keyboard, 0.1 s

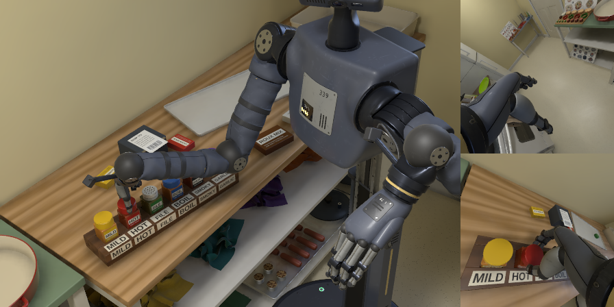R -361 1121 1262, 0 100 0, -34 0 94, 45, tips 16 15 124, 24 75 125, 6 74 125, -10 43 56, -22 42 50. L 169 774 701, 0 100 0, 85 0 52, 96, tips 15 12 123, 21 -106 124, 4 -106 125, -13 -107 122, -28 -104 102. Base. Camera 1238, -4 61 79, 100 6 0

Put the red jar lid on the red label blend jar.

R> r1 q1 z3 thumb 0 -2 0 index 0 1 0 middle 0 1 0
